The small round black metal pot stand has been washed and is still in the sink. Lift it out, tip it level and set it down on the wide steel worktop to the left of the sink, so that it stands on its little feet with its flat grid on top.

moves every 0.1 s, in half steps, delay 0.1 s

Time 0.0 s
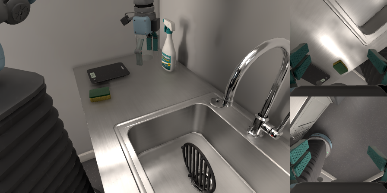C536 R461573205500600500464500407120e417535241 L498569406500600500464500407120e453478428

hold
L500500502
L504498507499502498500
L511496515498504493500
L518494527494506490500
L524494537493506486500
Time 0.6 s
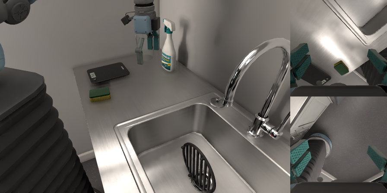C536 R461574205500600500464500407120e417535241 L499569408502600499462500407120e452479430

L528496546494508484500
L530500553492510482500
L533508558493510478500
L533520558494510476500
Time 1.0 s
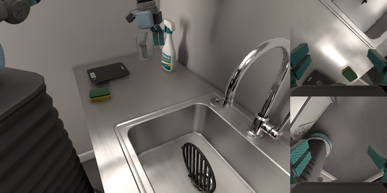C536 R461574205500600500464500407120e417535241 L505568418514599491456498410120e445488443

L532532553495510476500
L533546543495510476500
L532562528495512476500e478636521
Re500502500 L534576506497512479500e488646497
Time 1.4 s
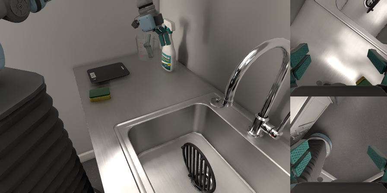C536 R461573205500600500464500407120e417535241 L512575429529594483449501414120e438511454

L536582480498512483500
L537590451497514485500
L539580423497518487500
L537576398498520489500
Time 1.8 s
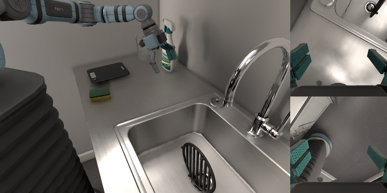C536 R461573206500600500464500407120e417535241 L519593426539589476440505420120e438543449

L535566375498522491500
L531548363498524493500
L527534354499526494500
L520518359500524492500
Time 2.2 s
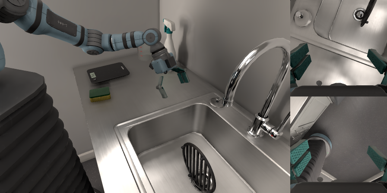C536 R461573205500600500464500407120e417535241 L527607400538586466427506432120e446563427

L514506366499524494500
L508498381501522494500
L504494400501520496500
L503492429499514496500
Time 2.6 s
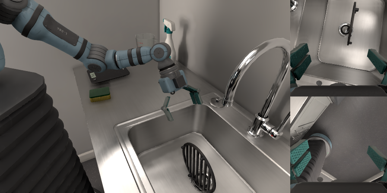C536 R461574205500600500464500407120e417535241 L531610371535585460416510447120e452569405

L501492455499508498500
L499496479500504498500
hold
hold
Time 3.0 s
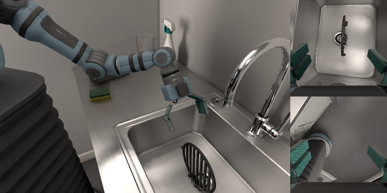C536 R461574205500600500464500407120e417535241 L531609360534584458412512453120e454570397

L500498502498500500500
hold
L500506500500500500460
L502516499500500500460
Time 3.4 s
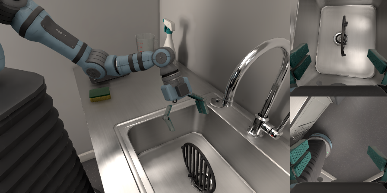C536 R461574205500600500464500407120e417535241 L531608360534584457412512453120e453570397

L503530495500498498460
L506548493501498496460
L507556489500498498460
L510558486502498499471
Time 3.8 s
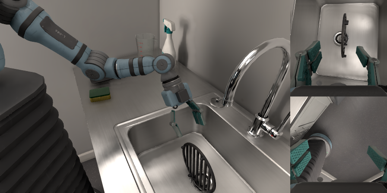C536 R461574205500600500464500407120e417535241 L532615359535584458413513453069e453570395

L511552480
L510548476500498498500
L510542474
L510542476
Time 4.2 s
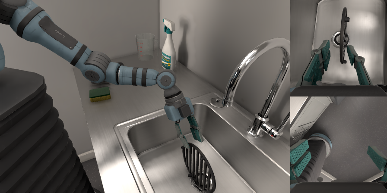C536 R461574205500600500464500407120e417535241 L534627355536584458413513452040e455569389

L507534479
L505524487
L504512493
hold
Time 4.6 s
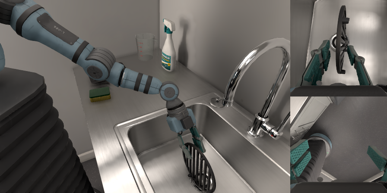C536 R461574205500600500464500407120e417535241 L536635350536583458413513452040e461562383

hold
hold
hold
L500500500500500500460
hold
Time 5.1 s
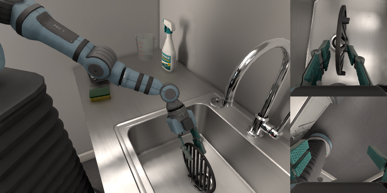C536 R461574205500600500464500407120e417535241 L536635350536584459413514452040e462561382

hold
hold
hold
hold
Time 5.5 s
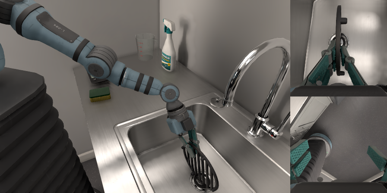C536 R461574205500600500464500407120e417535241 L536636350536584459413513452007e462561382

L500496500
L500492498
L502482499
L504472499
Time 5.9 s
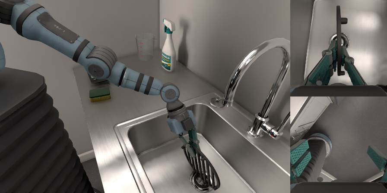C536 R461574205500600500464500407120e417535241 L536635350536584459413513452007e462561382

L504466501499500496500
L501458504501500494500
L498458510504498493500
L497462514504498491500
